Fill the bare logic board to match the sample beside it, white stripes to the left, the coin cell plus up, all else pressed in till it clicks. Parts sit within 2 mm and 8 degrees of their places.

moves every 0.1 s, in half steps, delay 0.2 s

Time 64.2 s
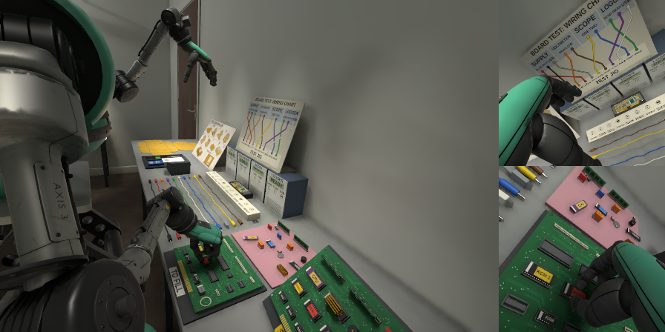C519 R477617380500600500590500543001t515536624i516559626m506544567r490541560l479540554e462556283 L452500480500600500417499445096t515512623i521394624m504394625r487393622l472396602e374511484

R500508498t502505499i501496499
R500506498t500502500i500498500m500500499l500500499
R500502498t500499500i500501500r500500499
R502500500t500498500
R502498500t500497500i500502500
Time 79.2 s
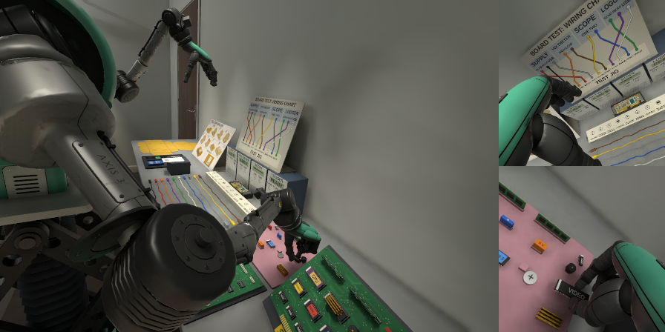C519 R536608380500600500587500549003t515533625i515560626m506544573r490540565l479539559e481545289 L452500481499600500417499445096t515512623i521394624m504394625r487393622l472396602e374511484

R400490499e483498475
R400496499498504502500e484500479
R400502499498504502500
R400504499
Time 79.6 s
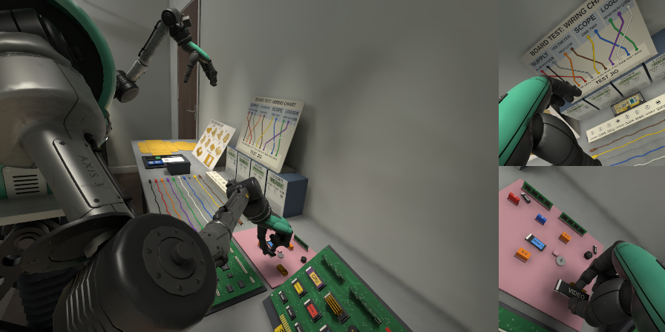C519 R518605380501600501588499547003t515533625i515560626m506544573r490540565l479539559e478545284 L452500480499600500417499445096t515512623i521394624m504394625r487393622l472396602e374511484

R404508498500504500500
R410514497
R428526497
R451534499498502502500
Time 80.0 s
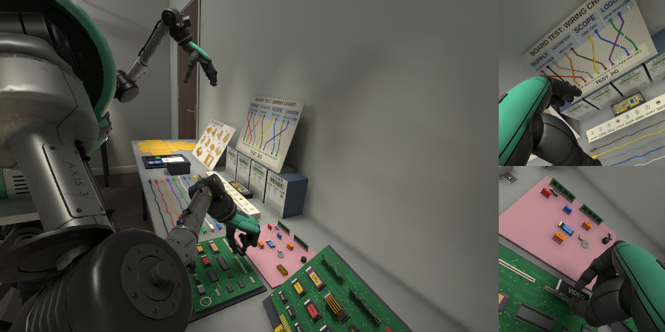C519 R496607378500600501590499544003t515533625i515560626m506544573r490540565l479539559e472548281 L452500480499600500417499445096t515512623i521394624m504394625r487393622l472396602e374511484

R476534501
R492526501
R500514500
R500506498
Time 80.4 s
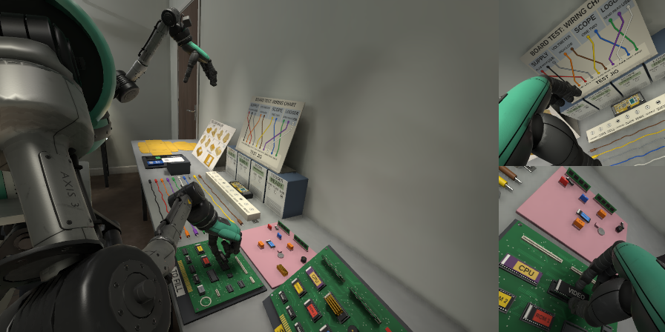C519 R489613379500600500590500543003t515533625i515560626m506544573r490540565l479539559e468552282 L452500481499600500417499445096t515512623i521394624m504394625r487393622l472396602e374511484

hold
hold
R500500502500502500500
R500502502500504500500
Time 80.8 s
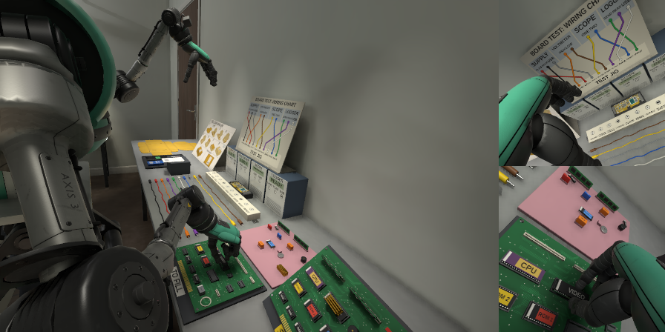C519 R489614378500600500590500543003t515533625i515560626m506544573r490540565l479539559e468552282 L452500480499600500417499445096t515512623i521394624m504394625r487393622l472396602e374511484

R502506500
R504510499500502500500
R502508500
hold
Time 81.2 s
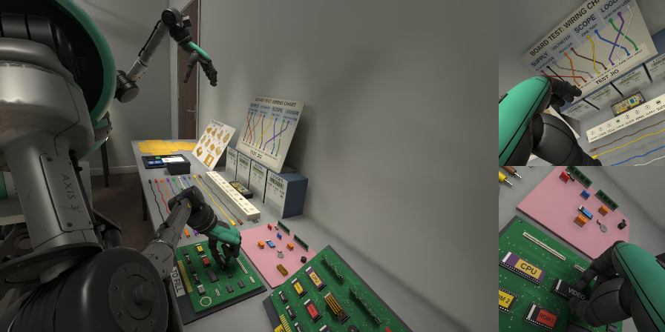C519 R489615378499600500591501541003t515533625i515560626m506544573r490540565l479539559e468553283 L452500481499600500417499445096t515512623i521394624m504394625r487393622l472396602e374511484

hold
hold
R500500500t501507498i501493498m500500499r500500499l500500499
R500502500t502512496i502488496m500500497r500500497l500500498
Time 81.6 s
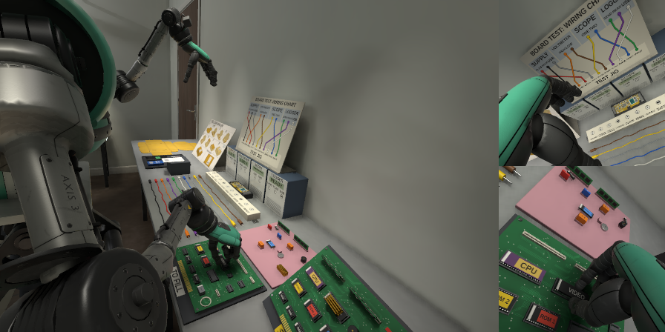C519 R489616378499600500591501541003t515533625i515560626m506544573r490540565l479539559e467553283 L452500480499600500417499445096t515512623i521394624m504394625r487393622l472396602e374511484

R500504500t502518494i503482493l500500497
R500506498m500500497r500500497
R500508498m500500497r500500497l501501498
R500508500t502512496i502487495m500500497l501501498
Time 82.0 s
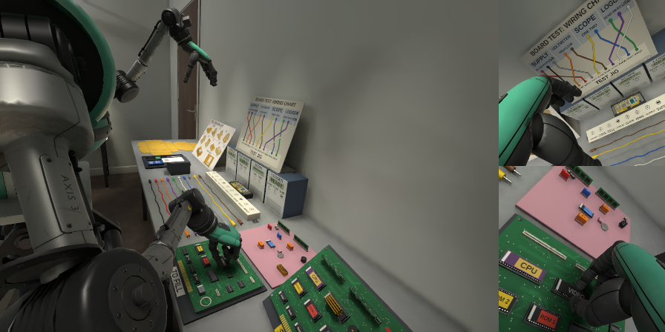C519 R489616378500600500591500541001t515536624i516558625m506544570r490540562l479539556e467553283 L452500480499600500417499445096t515512623i521394624m504394625r487393622l472396602e374511484

R500508500500500500500t502506498i501493498m500500497r500500497l500501498
Rr500501499
R498508498
Ri501494498m500499501r500501501l500500501e504496501
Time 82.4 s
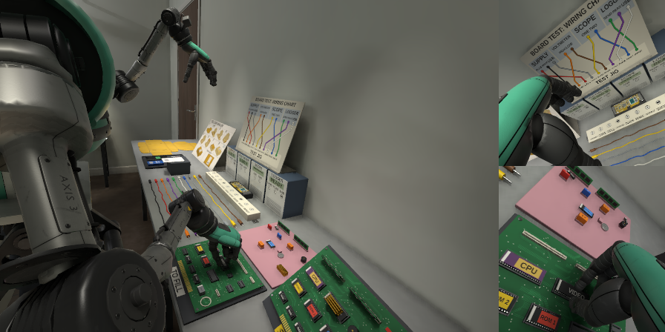C519 R490617379500600500591500541002t515534624i516558625m507544567r490540559l479540553e467553283 L452500480500600500417499445096t515512623i521394624m504394625r487393622l472396602e374511484

hold
Rt502510498i501492498m500500501
Rt501507498i501494498
R498504498t500502499i500498499
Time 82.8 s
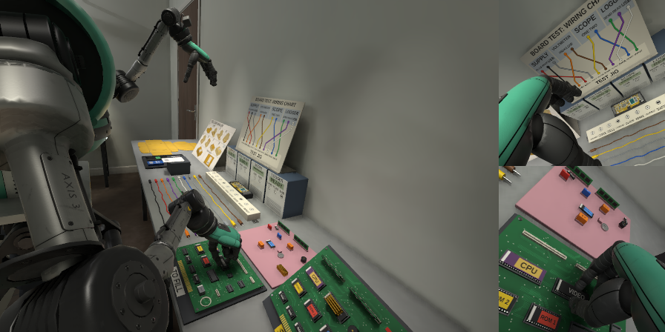C519 R489617379500600501591500541002t515534624i516559625m507544568r490541560l479540554e468552283 L452500480500600500417499445096t515512623i521394624m504394625r487393622l472396602e374511484

R500502498t500499500i500500499
R500498500t500498500i500501500
R498494500t500498500i500502500
R498486500t500497500i500502500
R502476500t500495500i499505500r500500501
R512464500m500499503r500500502l500499502
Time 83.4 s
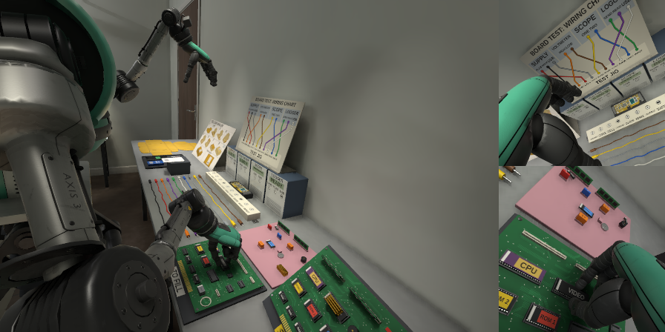C519 R489616378500600500591500541005t515532624i516561625m507544568r490541560l479540554e468552283 L452500481499600500417499445096t515512623i521394624m504394625r487393622l472396602e374511484

R526456499m500499504l501498503
R555460500i500502500m500499504r500500502
R579472499500498500500r499500502l500500502
R597484498m500500502l500500502
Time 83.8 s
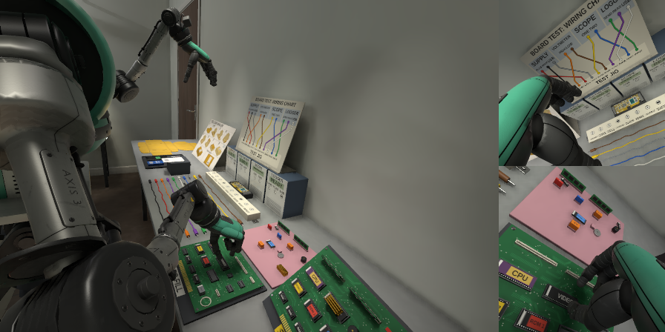C519 R492610378500600500591500541011t514528624i515565625m507543570r490541562l479539556e470550282 L452500480500600500417499445096t515512623i521394624m504394625r487393622l472396602e374511484

R601492497r500500502
R601496497m499501502l500500502
R599502497
R587508498502498498500r500499501e521492516
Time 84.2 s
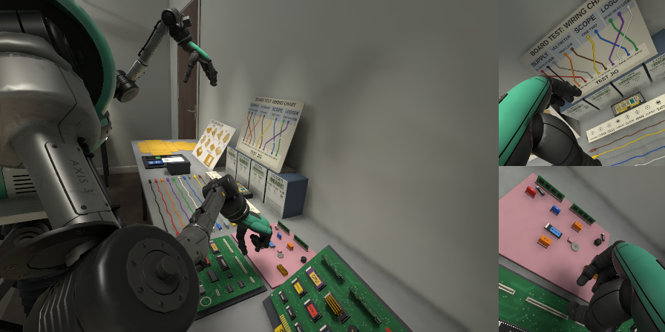C519 R513606378499600500591501542012t514528624i515566625m507543573r490541564l479539559e476546284 L452500480499600500417499445096t515512623i521394624m504394625r487393622l472396602e374511484

R569516497
R542522498
R518526499
R504518499
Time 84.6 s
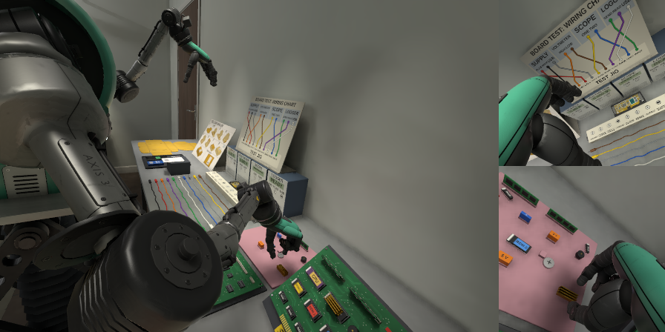C519 R530608378500600500590500543012t514528624i515567625m506544574r490540566l478539560e479545287 L452500481499600500417499445096t515512623i521394624m504394625r487393622l472396602e374511484

hold
hold
hold
R500512498
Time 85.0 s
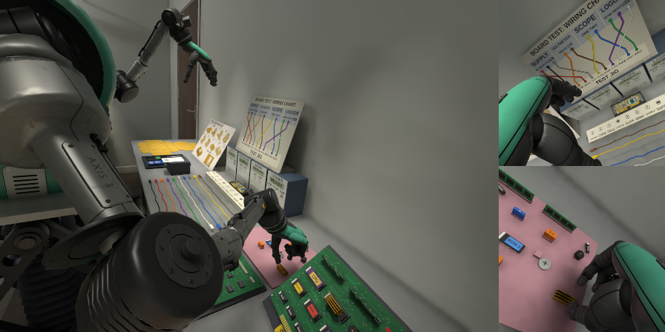C519 R531611378500600501590499543012t514528624i515567625m506544574r490540566l478539560e479546288 L452500480499600500417499445096t515512623i521394624m504394625r487393622l472396602e374511484

R500522498498502500500
R500530498
R500528500
R500524500
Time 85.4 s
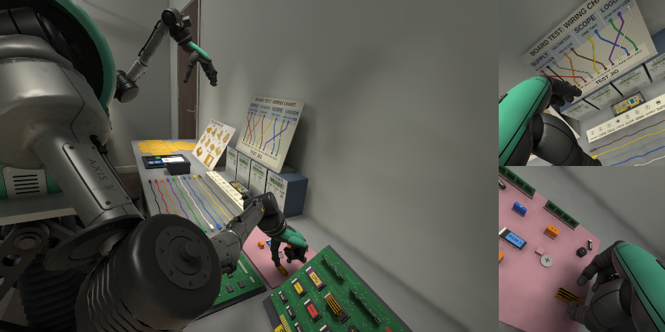C519 R531614378500600500591500542012t514528624i515567625m506544574r490540566l478539560e479547289 L452500480499600500417499445096t515512623i521394624m504394625r487393622l472396602e374511484

R500516500
hold
hold
hold
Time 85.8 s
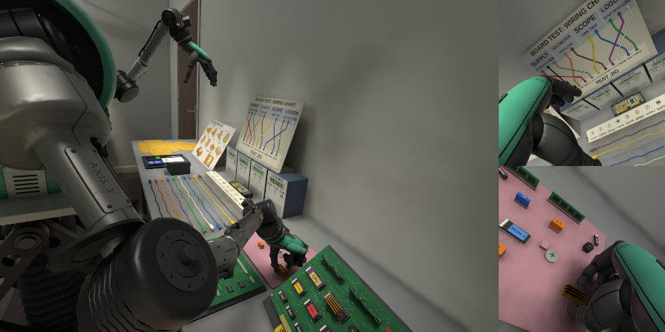C519 R531619378500600500591500542012t514528624i515567625m506544574r490540566l478539560e478549290 L452500480499600500417499445096t515512623i521394624m504394625r487393622l472396602e374511484

hold
Rt501502500i500498500
Rt501504500i500496500
Ri500495500
Rt500503500i500495500
Rt500503500i500495500
Rt500503500i501495500
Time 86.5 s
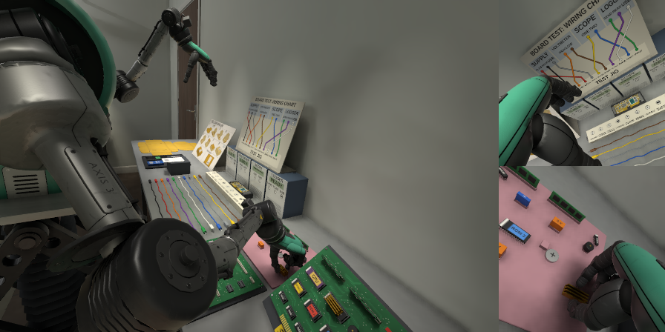C519 R531619378500600500591500542007t515531624i515563625m506544574r490540566l478539560e478549290 L452500480499600500417499445096t515512623i521394624m504394625r487393622l472396602e374511484

Rt500503500i501495500
Rt500501500i500498499
Rt500505498i500494497m500500498r500500499l500500499
Rt501511497i502489496m501500497r500500497l501500497
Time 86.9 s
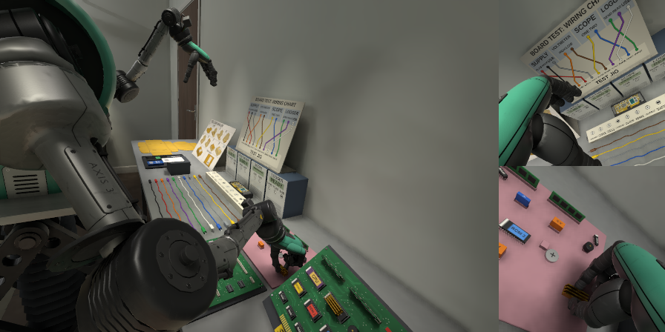C519 R531619378500600500591500542003t515533624i516559626m506544574r490540566l478539560e478549290 L452500480499600500417499445096t515512623i521394624m504394625r487393622l472396602e374511484

Rt501513496i502488496
R500492500m500500497r500500497l501501497
R498482500m500500497r500500497l501501497
R496466501m500500497
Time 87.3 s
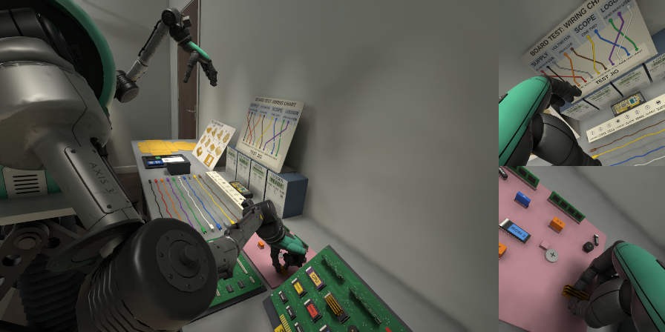C519 R531619378500600500591500542002t515534624i516558625m507544572r490540563l479539558e478549290 L452500480499600500417499445096t515512623i521394624m504394625r487393622l472396602e374511484

R490456500m500500497r500500497l500500498
R466452502m500500497r500500497l500500498
R440458503
R420470505m500500497r500501498l500501498
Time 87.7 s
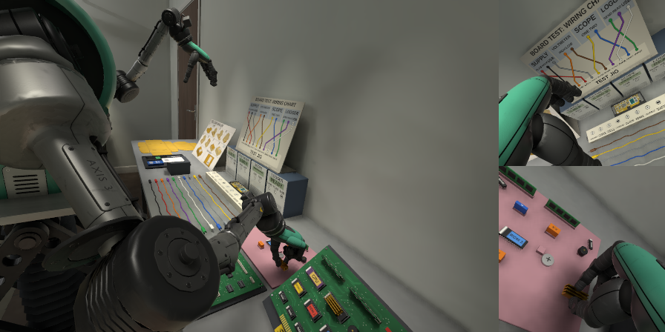C519 R530613378500600500591500542002t515534624i516558625m507544569r490540560l479540555e478547288 L452500481499600500417499445096t515512623i521394624m504394625r487393622l472396602e374511484

R409484505e489498484
R405494506
R406498508m500500497r499501499l500501499
R406504508500498502500
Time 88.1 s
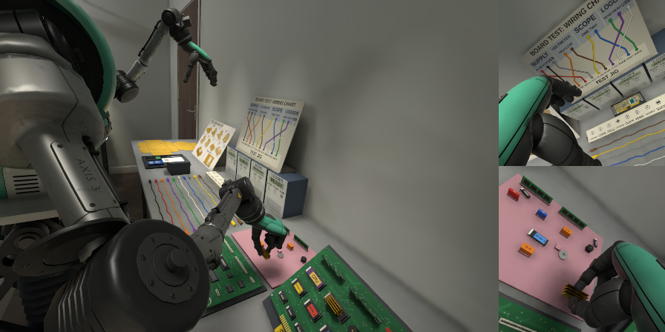C519 R513606379501600500591499542002t515534624i516558625m507544565r490541557l479541552e476546283 L452500480499600500417499445096t515512623i521394624m504394625r487393622l472396602e374511484

R412510507
R429520503r500501499
R449528501
R474528501
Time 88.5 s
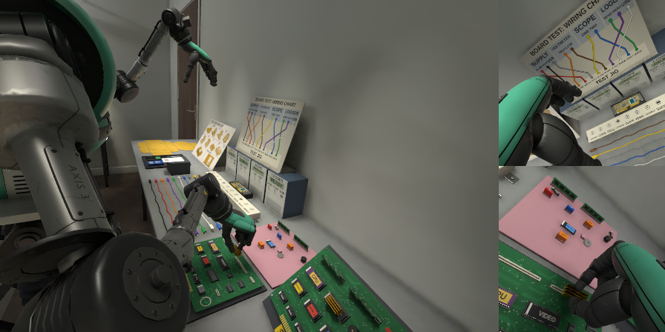C519 R494607380500600500590500543002t515534624i516558625m507544563r490542557l478541551e470550283 L452500480499600500417499445096t515512623i521394624m504394625r487393622l472396602e374511484

R490524500
R498514500
hold
hold
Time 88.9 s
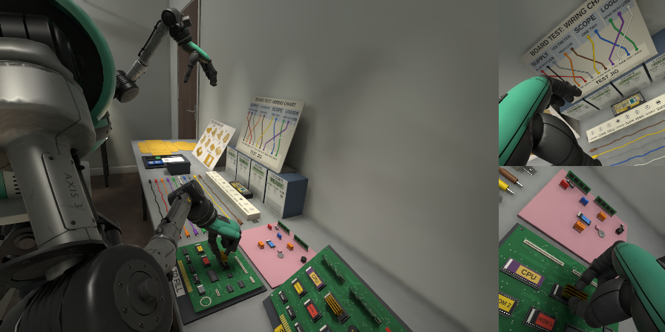C519 R489612380500600500590500543002t515534624i516558625m507544563r490542556l478541551e468552283 L452500480499600500417499445096t515512623i521394624m504394625r487393622l472396602e374511484

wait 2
R500500500500502500500
R500504500
R500508500
R502510500
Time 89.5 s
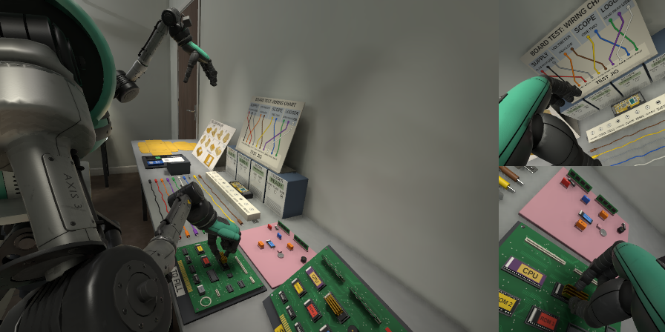C519 R488613380500600500591500542002t515534624i516558625m507544563r490542556l478541551e468553283 L452500480499600500417499445096t515512623i521394624m504394625r487393622l472396602e374511484

R504508499
R502508498
R502508498
hold
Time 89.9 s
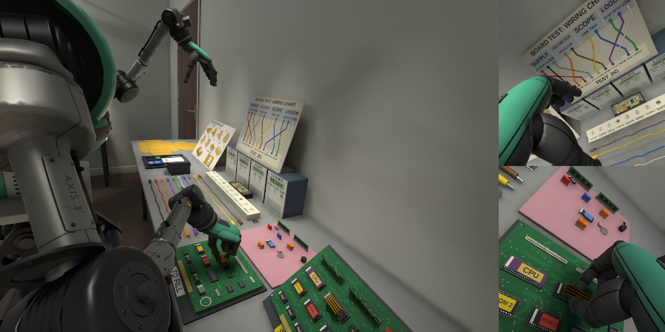C519 R489615380500600500591500542002t515534624i516558625m507544562r490542556l478541551e468553283 L452500480499600500417499445096t515512623i521394624m504394625r487393622l472396602e374511484

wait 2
Rt501506498i501495498
R502502500t500501500i500500501
R500500498t500499500i500501500
R500498498t500499500i500502500
R500496498t500498500i500502499
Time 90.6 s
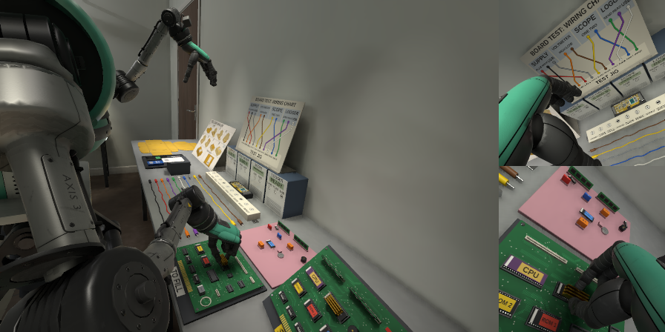C519 R489615380500600500591500542004t515532624i516559626m507544562r490542556l478541551e468553283 L452500480499600500417499445096t515512623i521394624m504394625r487393622l472396602e374511484

R500494500t500497500i499503500
R502486500t500494500i499507500m500498503r500500503l500499502
R504476501m500499507r500499504l500498505
R521468504i500505500m500500506r500497504l500499504
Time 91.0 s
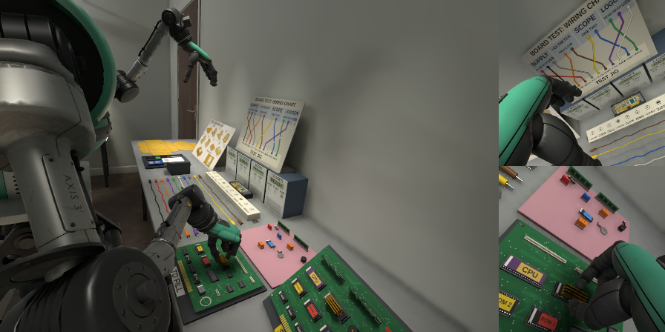C519 R489614380500600500591500542008t515530624i516562625m507544562r490542556l478541551e468553283 L452500481499600500417499445096t515512623i521394624m504394625r487393622l472396602e374511484

R544466508m500500504r500499505e525484505
R573472511m500500502l501500502
R594480513m500500502r500500504
R605488515m500500502r500500502l500500502
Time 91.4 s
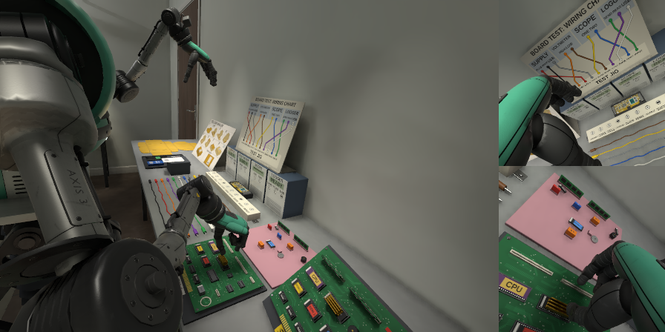C519 R498607381500600500591500542014t515526624i515568625m507543569r490541563l478540556e472550284 L452500480500600500417499445096t515512623i521394624m504394625r487393622l472396602e374511484

R609492514m500500502r500500502l500500502
R611496516500498500500m500500502r500500502
R613498515m499500502
R610502514m499500502e530494541
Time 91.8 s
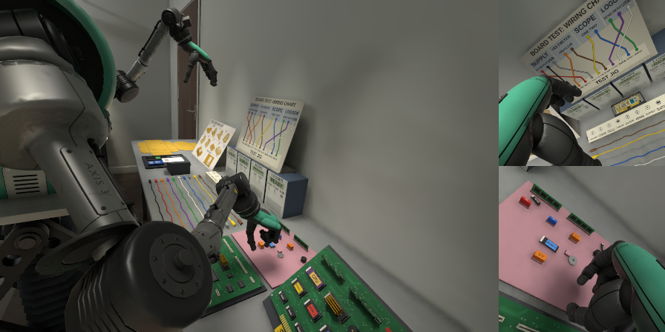C519 R517606384499600500591501542015t515526624i515568625m507543571r490540565l478540558e477549288 L452500480499600500417499445096t515512623i521394624m504394625r487393622l472396602e374511484

R609504514m500500502l501499501e529494545
R594508513m500501502e523498547
R575514510e516500542
R548524505
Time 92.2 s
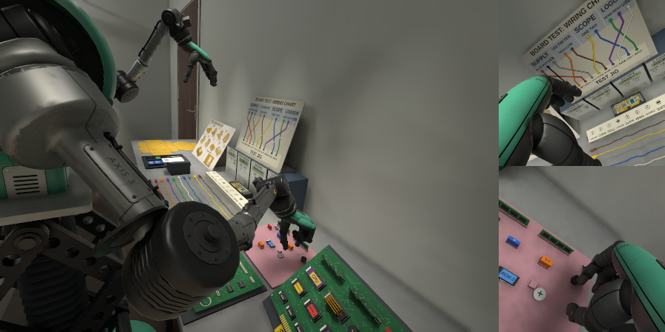C519 R542606388499600499590501543015t515526624i515568625m506543574r490540566l479539560e484548300 L452500481499600500417499445096t515512623i521394624m504394625r487393622l472396602e374511484

R523528502
R506520501
hold
hold
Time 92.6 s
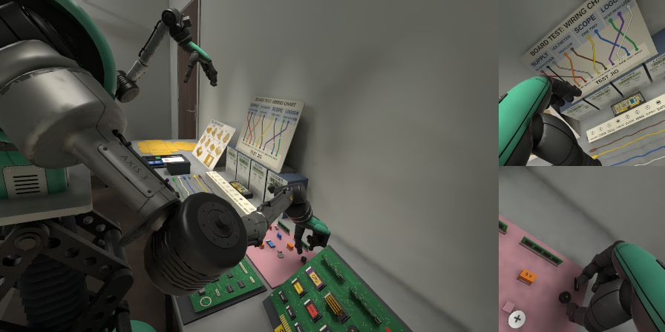C519 R549611389499600499590501543015t515526624i515568625m506544574r490540566l479539560e485548305 L452500481499600500417499445096t515512623i521394624m504394625r487393622l472396602e374511484

hold
R500510500
R500520500500500498500
R500528500
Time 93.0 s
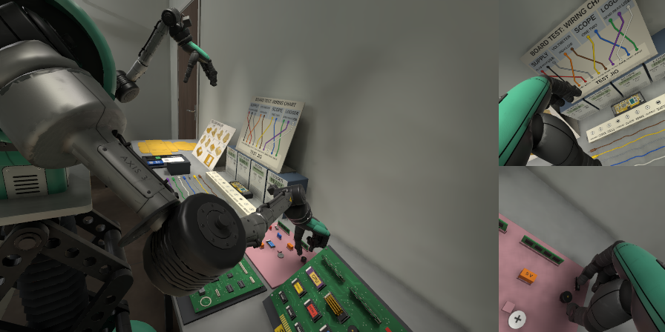C519 R549612389500600500590500543015t515526624i515568625m506544574r490540566l479539560e484549305 L452500480499600500417499445096t515512623i521394624m504394625r487393622l472396602e374511484

R500528500
R500522500
R500514500
R500506500
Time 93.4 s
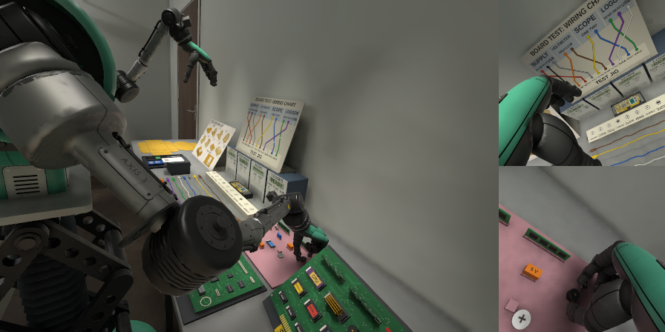C519 R549617389500600499590500543015t515526624i515568625m506544574r490540566l479539560e483551307 L452500481499600500417499445096t515512623i521394624m504394625r487393622l472396602e374511484

hold
R500500500
hold
Rt500502500i500498500
Rt500504500i500495500
Rt500504500
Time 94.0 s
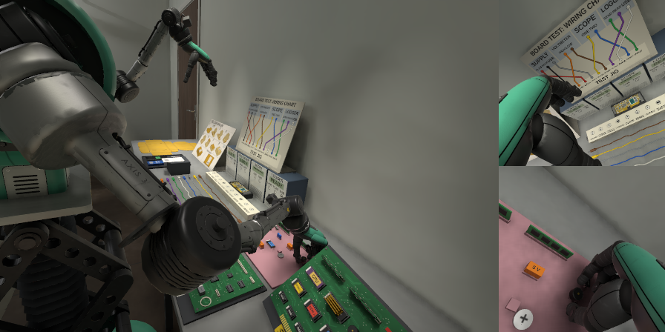C519 R549618390501600499590500543015t515526624i515568625m506544574r490540566l479539560e483551307 L452500480499600500417499445096t515512623i521394624m504394625r487393622l472396602e374511484

Rt500504500i500495500
Rt500504500i500495500
Ri500495500
Rt500503500i500495500
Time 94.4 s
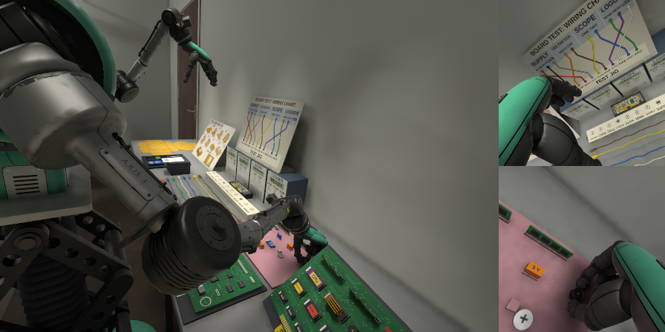C519 R549618390501600499590500543007t515531624i516562626m506544575r490540566l479539560e483551307 L452500480499600500417499445096t515512623i521394624m504394625r487393622l472396602e374511484

Ri500497499
Rt500507498i501493497m500500498r500500498l500500498
Rt501512496i502488495m500500497r500500497
Rt501513496l501500497
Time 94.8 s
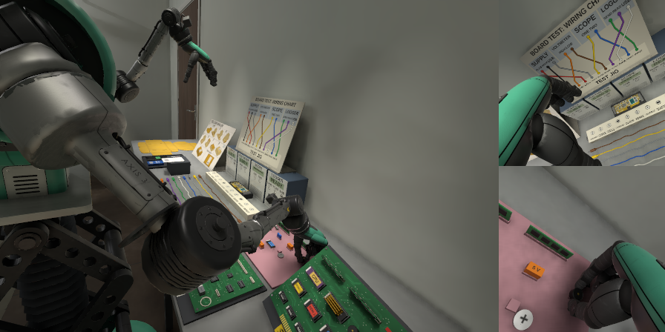C519 R549618390501600499590500543005t515531625i516560625m506544574r490540566l479539559e483551307 L452500480499600500417499445096t515512623i521394624m504394625r487393622l472396602e374511484

R500492500t502513496i502488496m500500497r500500497
R498480498m500500497r500500497l501501497
R493464497m500500497r500500497
R483454495m500500497r500500497l500500498
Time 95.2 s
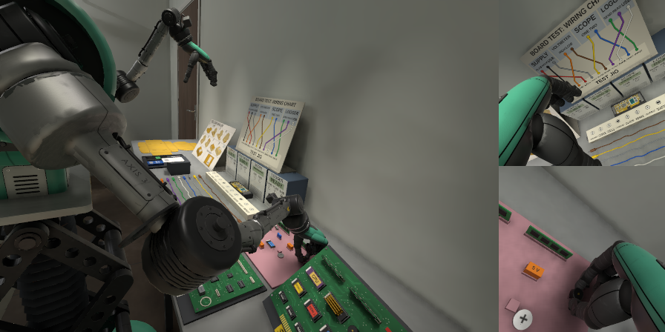C519 R549617389501600499590500543004t515532624i516559625m506544571r490540562l479539556e483551307 L452500481499600500417499445096t515512623i521394624m504394625r487393622l472396602e374511484

R457454486m500500497r500500497l500500498
R430464477
R413474470m500500497r500501497l500501498e481486432
R406484465e479482433
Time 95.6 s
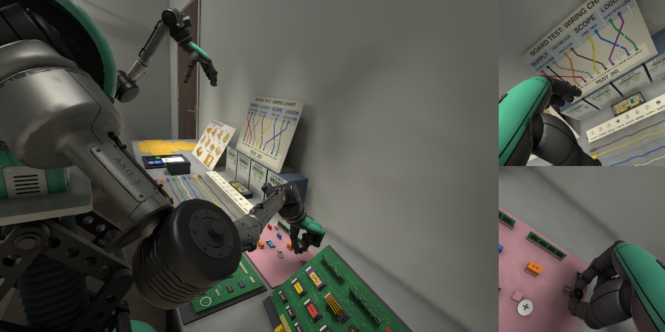C519 R541608386501600500590499543004t515532624i516559625m506544567r490540559l479540553e482549298 L452500481499600499417499445096t515512623i521394624m504394625r487393622l472396602e374511484

R402494464e476484437
R400498466m500500497r499501499l500501499e475484444
R400502466
R402504466
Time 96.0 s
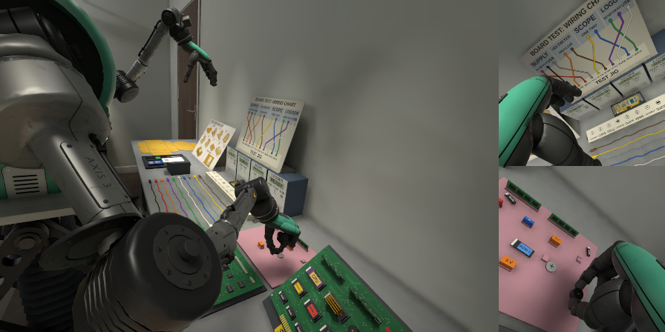C519 R521606379501600500590499543004t515532624i516559625m506544565r490541557l479541552e478545285 L452500480499600499417499445096t515512623i521394624m504394625r487393622l472396602e374511484

R404510465m500501499r500502499l500501499
R408514467
R428526473
R450534483
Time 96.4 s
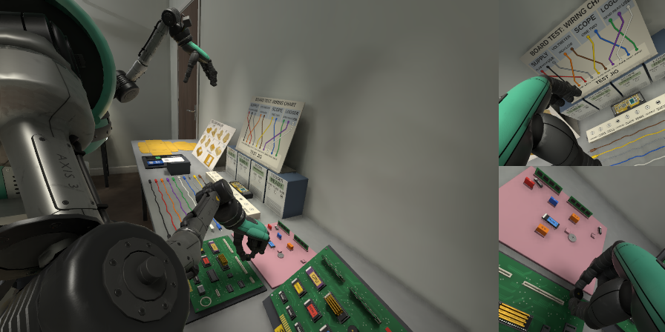C519 R504607372501600500590499543004t515532624i516559625m507545562r490542556l478542551e473543277 L452500480499600499417499445096t515512623i521394624m504394625r487393622l472396602e374511484

R474534491
R491526496
R498516498
hold
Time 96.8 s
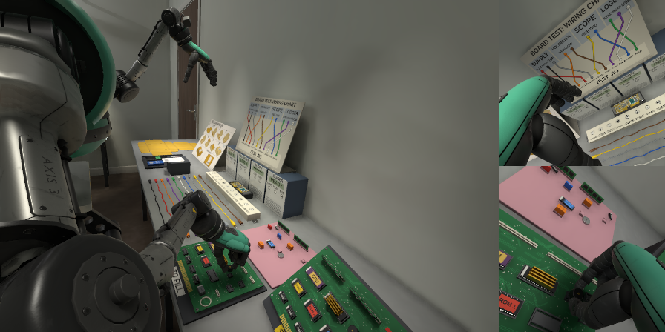C519 R494614368501600500591500542005t515532624i516559625m507545562r490543556l478542551e469544274 L452500481499600500417499445096t515512623i521394624m504394625r487393622l472396602e374511484

hold
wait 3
R502498502
hold
hold
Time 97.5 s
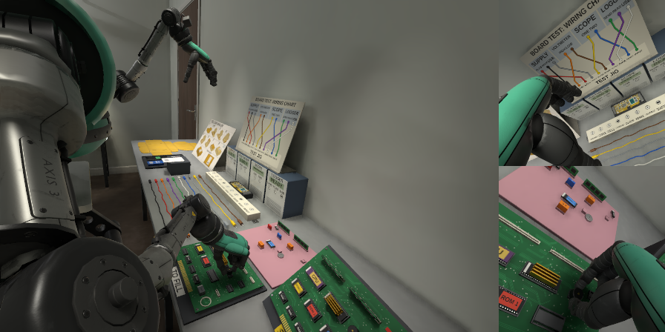C519 R494615368500600500590500543005t515532624i516559625m507545562r490543556l478542551e469544274 L452500480499600500417499445096t515512623i521394624m504394625r487393622l472396602e374511484

hold
R500502500
hold
R500506500
R504510499
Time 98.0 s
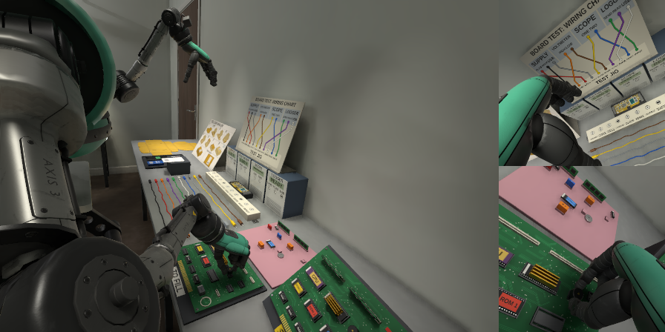C519 R495615369501600500590500543005t515532624i516559625m507545562r490543556l478542551e469544274 L452500480499600500417499445096t515512623i521394624m504394625r487393622l472396602e374511484

R504510497
R502508498
R500508500
R500508500
